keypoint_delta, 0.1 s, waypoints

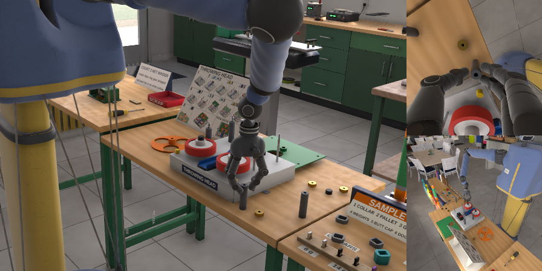R 157 701 1367, 0 100 0, -98 0 -19, 21, tips 0 -22 177, 15 21 178, -15 22 178. Base. Camera 1548, 1 36 93, 100 -3 0

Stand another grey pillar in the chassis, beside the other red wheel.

R500502499490500500509500503t500505500i500494499m500496500 B500500500
